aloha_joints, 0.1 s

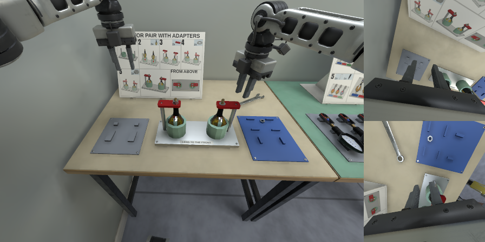R joints 99 20 -94 59 -82 94 96, 567 -134 155, 0 0 -100, -84 -55 0, 25. L joints 107 29 -100 47 102 -99 -146, 586 284 212, 0 0 -100, 29 -96 0, 39. Torso joints 344. Base. Head 8 44. Camera 121 12 421, 71 10 -70, 14 -99 0
[1.862, 0.508, -1.741, 0.813, 1.778, -1.726, -2.552, 0.35, 1.727, 0.342, -1.632, 1.034, -1.436, 1.637, 1.684, 0.23, 0.344, 0.000, 0.000, 0.000, 0.145, 0.769]

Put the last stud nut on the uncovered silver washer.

[1.861, 0.507, -1.742, 0.812, 1.778, -1.726, -2.552, 0.35, 1.677, 0.429, -1.651, 1.022, -1.465, 1.589, 1.625, 0.23, 0.344, 0.000, 0.000, 0.000, 0.142, 0.768]
